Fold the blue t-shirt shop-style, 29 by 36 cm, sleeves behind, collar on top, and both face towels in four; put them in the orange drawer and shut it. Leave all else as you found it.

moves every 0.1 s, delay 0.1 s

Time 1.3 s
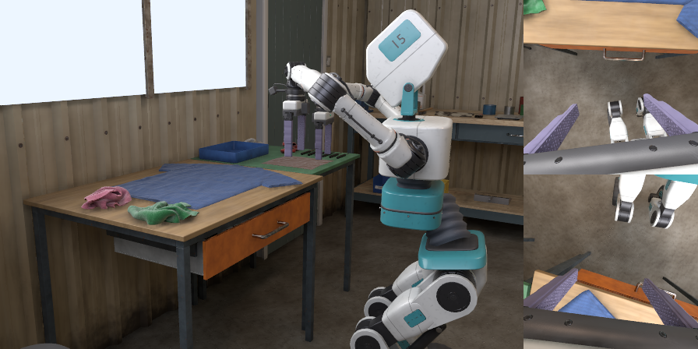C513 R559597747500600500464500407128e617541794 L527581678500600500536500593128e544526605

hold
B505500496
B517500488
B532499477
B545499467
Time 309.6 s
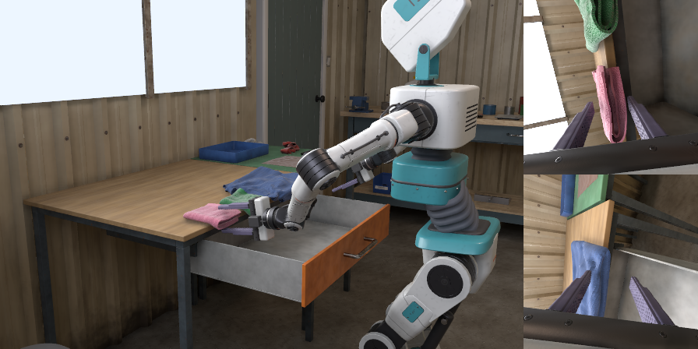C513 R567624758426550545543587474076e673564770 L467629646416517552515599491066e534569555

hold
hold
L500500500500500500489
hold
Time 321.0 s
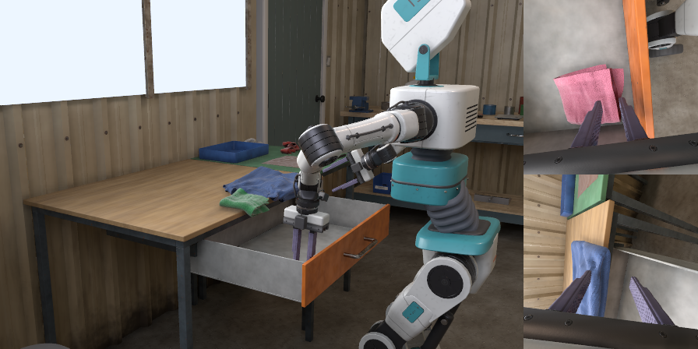C513 R567624758426550545543587474076e672563770 L530655616492600504585509448034e535552546

L479464526508500513500
L480467524508500513500
L488480515505500508500
L496493505
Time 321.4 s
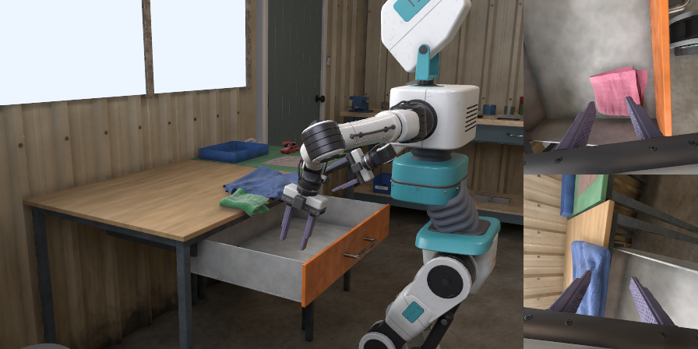C513 R567624758426550545543587474076e672563770 L522640627474595516581530450060e535550545

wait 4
L500501500
hold
hold
hold
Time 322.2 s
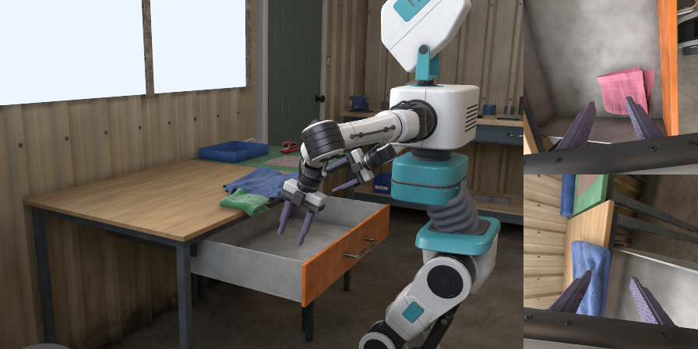C513 R567624758426550545543587474076e672563770 L521640627474595516581531450060e535550546

L496498513504500506505
L491495525507500511510
L490494530508500513500
L490494530508500513515
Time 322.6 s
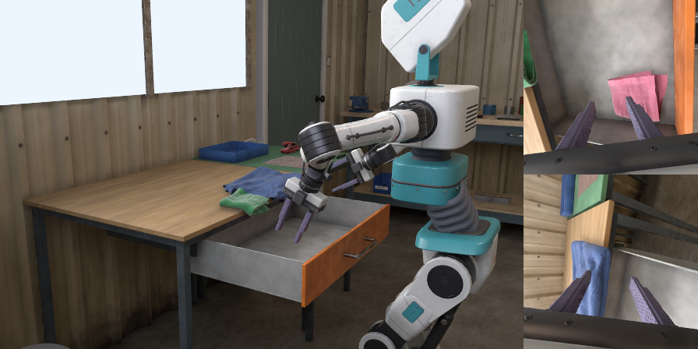C513 R567624758426550545543587474076e672563770 L518638636461589523576545453060e532553550

L490494529508500513500e489509520
L490493530509500513505e490511522
L490493530509500513500e491513522
L491494529508500513503
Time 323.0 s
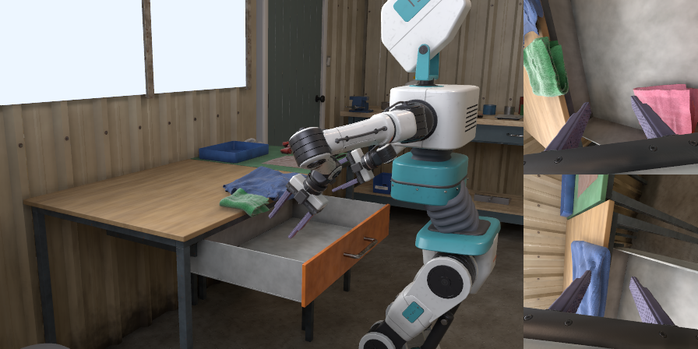C513 R567624758426550545543587474076e672563770 L514635649445576534565565460080e528558559

L491495525508500513500
L493494523508500513500
L494494521508500513500
L494494521508500513504
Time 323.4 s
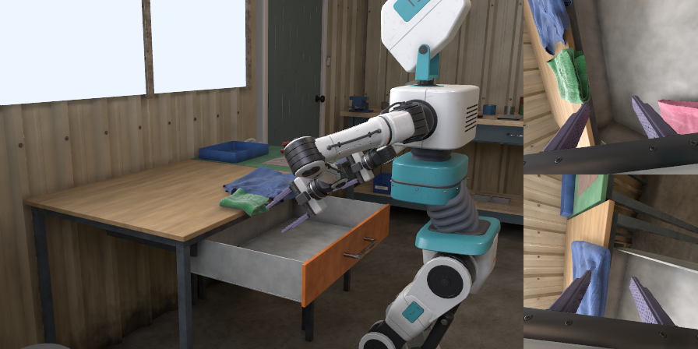C513 R567624758426550545543587474076e672563770 L510633660431559542551581469083e526566568

L494494521508500513500
L494494521508500513503
L494494521508500513500e500515521
L494495521508500513500
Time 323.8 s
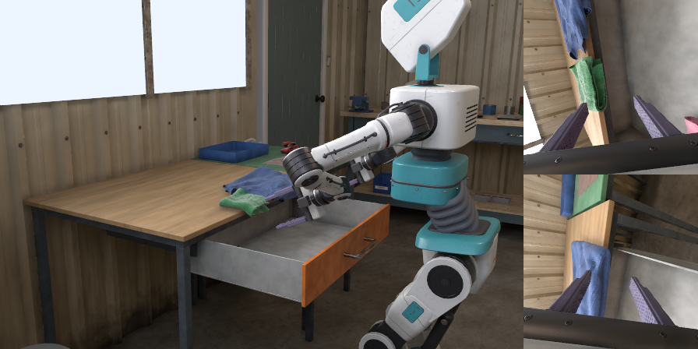C513 R567624758426550545543587474076e672563770 L508630669421539548534592480090e526573577

L494495521508501513500
L495495519507501512500
L497496512504500507500
L499498504501500502503
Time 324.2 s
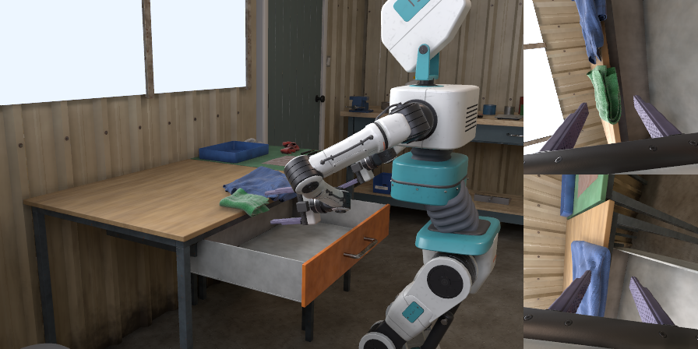C513 R567624758426550545543587474076e672563770 L506628677417521551518598489090e528579585

hold
hold
hold
hold
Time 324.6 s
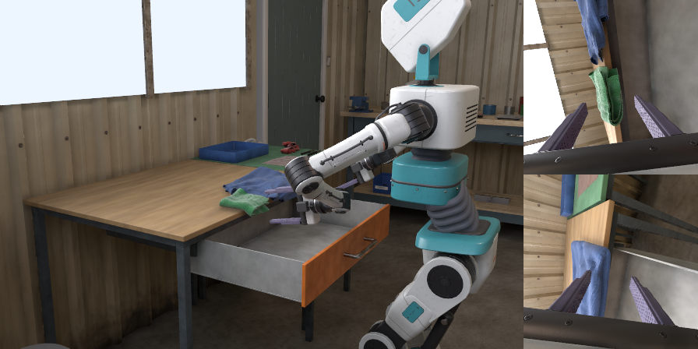C513 R567624758426550545543587474076e672563770 L505628677417521551518598489093e527579585

hold
L487503509501500502497
L474505517502500503495e499500513
L475505516e498498513
L482503512500500500500
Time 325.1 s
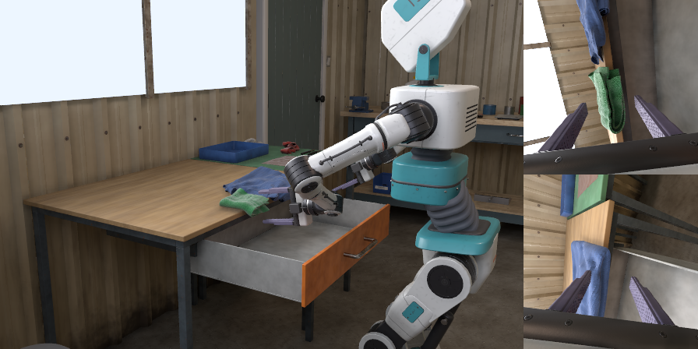C513 R567624758426550545543587474076e672563770 L497630682416517551515598491088e527579589

L485502510
L487502509500500500485
L492500505499500499500
L497498501499500498487
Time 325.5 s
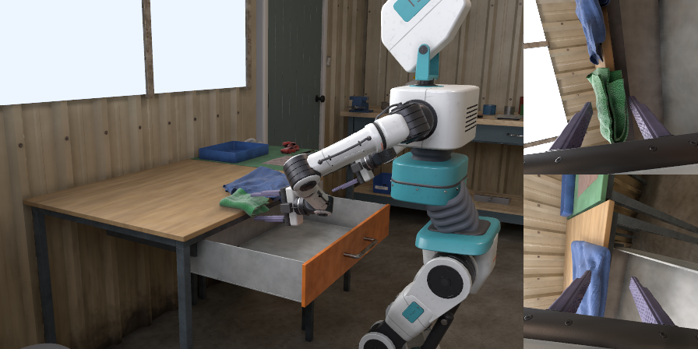C513 R567624758426550545543587474076e672563770 L492630686416518551515598491073e527579591

L500498500499500498500
L500498500499500498487
L500498500499500498500
L500498499499500498487
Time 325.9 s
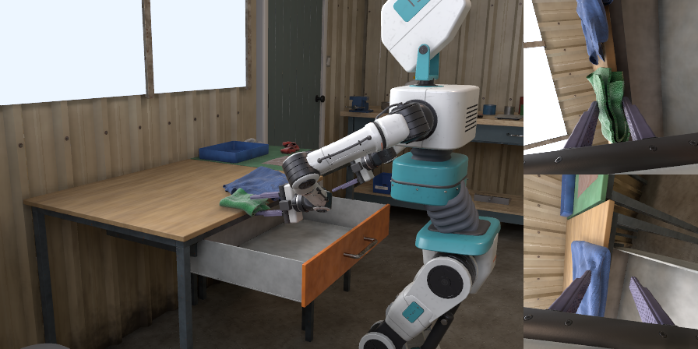C513 R567624758426550545543587474076e672563770 L492629686417521551518598489047e526577590

L500498500499500498500
L500498500498500498497
L499499500496500494500
L499500500494500490500
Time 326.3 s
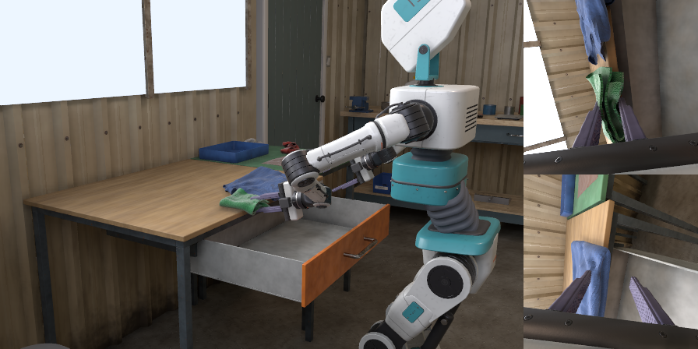C513 R567624758426550545543587474076e672563770 L492628686418528550524596486031e525575589

L499500501493500489500
L499500501493500488500e494482501
L500500500493500488500
L500500500493500488497
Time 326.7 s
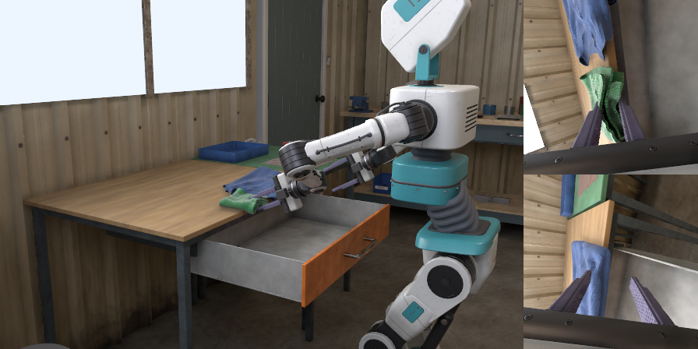C513 R567624758426550545543587474076e672563770 L491628686425547546540588476031e523567588

L499500500492500488496
L499500500492500489500
L500501500493500489500
L500501501494500489500
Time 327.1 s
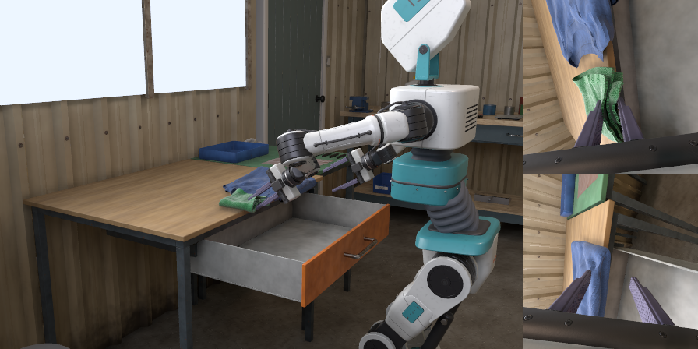C513 R567624758426550545543587474076e672563770 L491629686434564540554577466027e521561589

L500500501496500493500
L500500500
hold
L500500499500500500490
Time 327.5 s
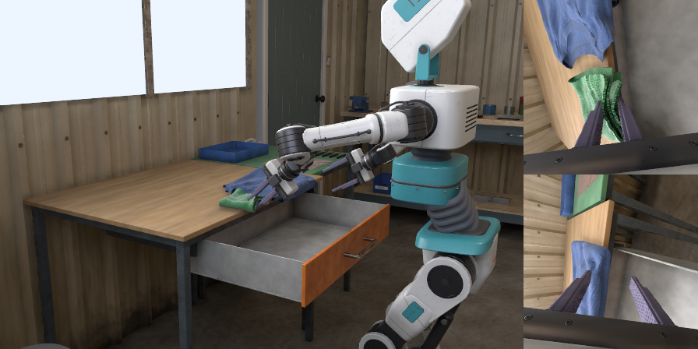C513 R567624758426550545543587474076e672563770 L491628686438569538559572464027e520559590

L500501500500500500490
L500501500500500500490
L500500500500500500490
L500501500500500499491
L500501500500500499491
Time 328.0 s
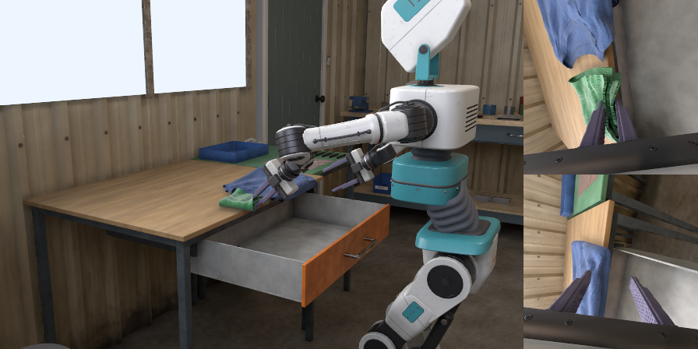C513 R567624758426550545543587474076e672563770 L491628686439569538559572464018e520559590

L500500500500500500491
L500501500500500500493
L500502499500500500494
L500502499500500500494
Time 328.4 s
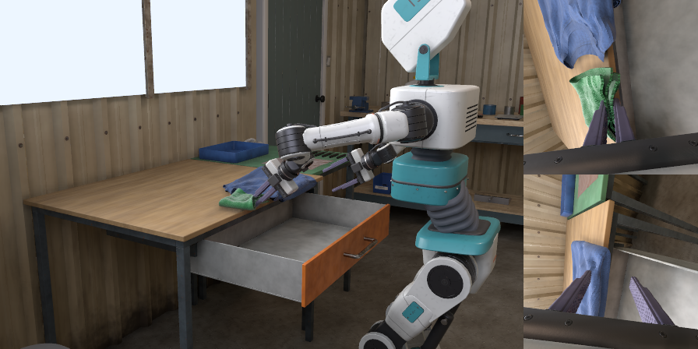C513 R567624758426550545543587474076e672563770 L491628686439569538559572464012e520559590

L500502499499500500494
hold
hold
hold
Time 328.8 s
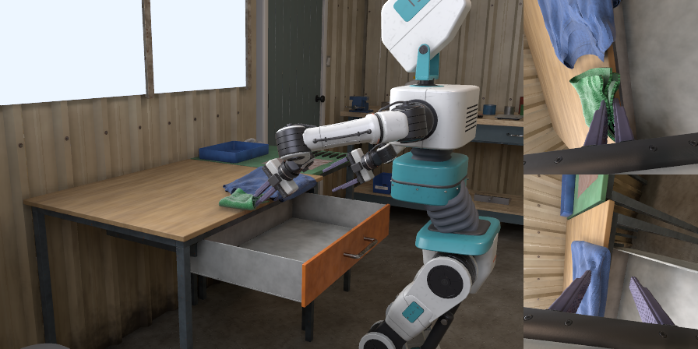C513 R567624758426550545543587474076e672563770 L491628686438569538559572464011e520559590

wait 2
L503500494500499499500e499495495
L507498488
L509497485
L508496485
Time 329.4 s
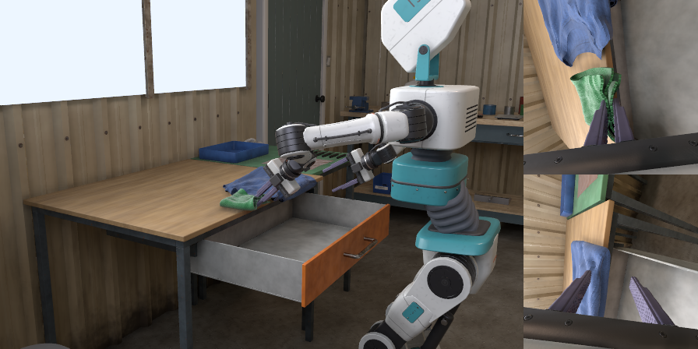C513 R567624758426550545543587474076e672563770 L494627682439570538560572464010e520557587

L506497483
L506498481
L506499481
L506500481
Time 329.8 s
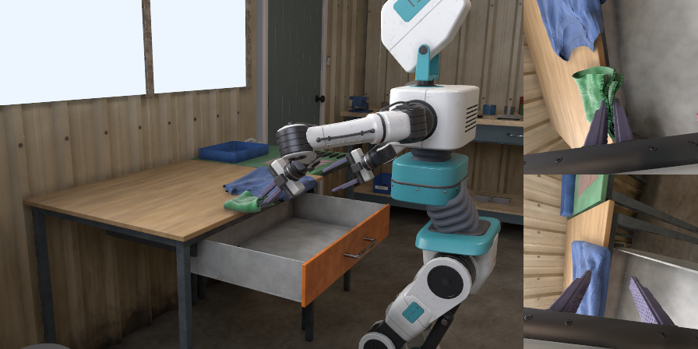C513 R567624758426550545543587474076e672563770 L497626674439570537560572464010e521557579

L506501480
L505500479
L505500480
L506500480
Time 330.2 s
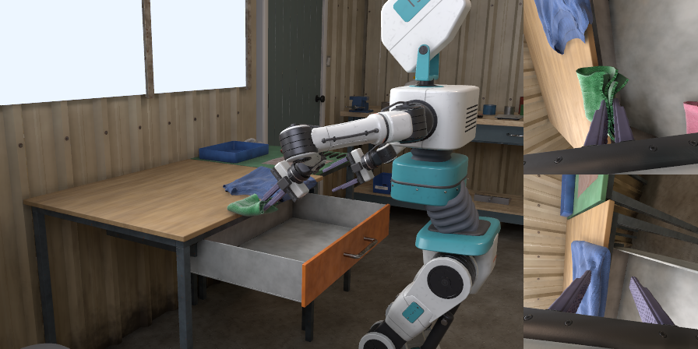C513 R567624758426550545543587474076e672563770 L499626665439570537560572464010e523556570

L506500480
L506500480
L506500480
L504501481
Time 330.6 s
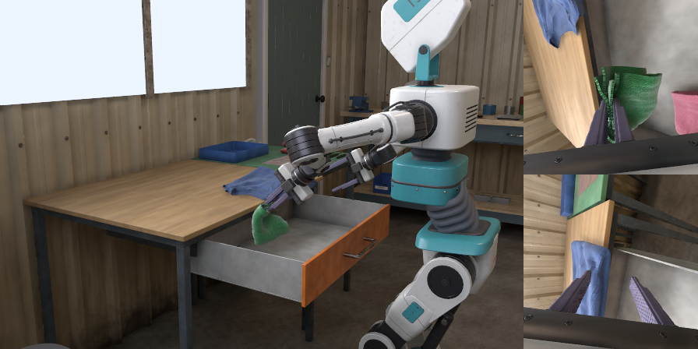C513 R567624758426550545543587474076e672563770 L502626656439570537560572464010e527556561

L497507486e505496490
L490514492e503500494
L486517494e503504495
L486517494
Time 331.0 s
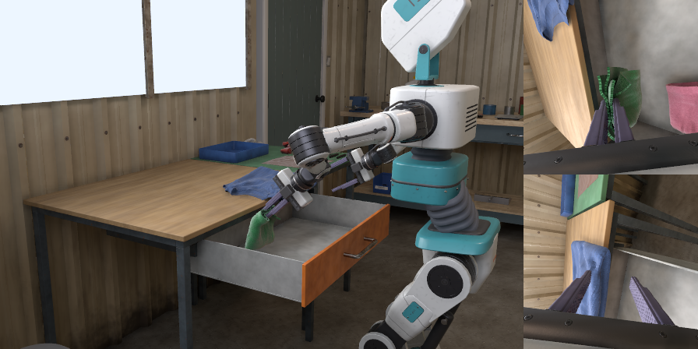C513 R567624758426550545543587474076e672563770 L499631651439570537560572464010e529556557

L486517494
L486516495
L486514499
L487513503
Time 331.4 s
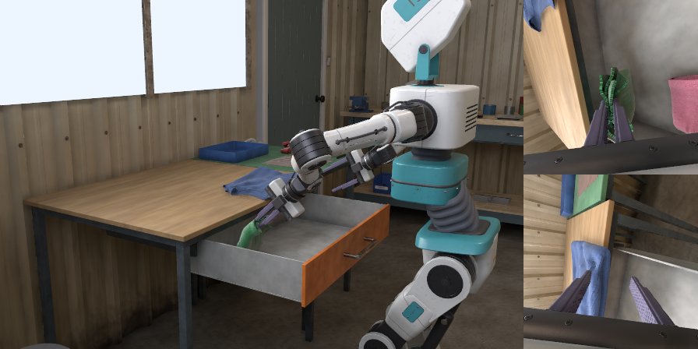C513 R567624758426550545543587474076e672563770 L492638650439570537560572464010e529558557

L487512506
L487511507
L487511506
L487511506
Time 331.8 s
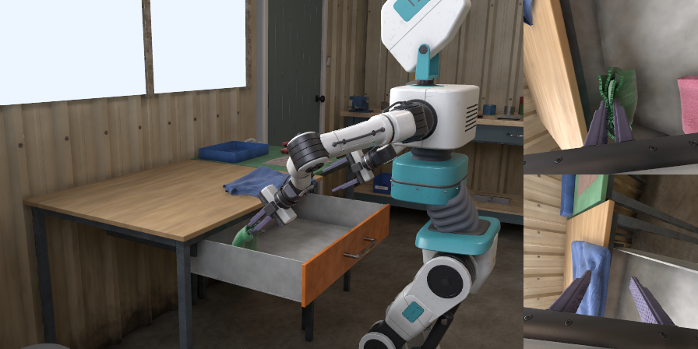C513 R567624758426550545543587474076e672563770 L486644652439570537560572464010e528560561

L487512506
L489512505
L495512502
L501512499
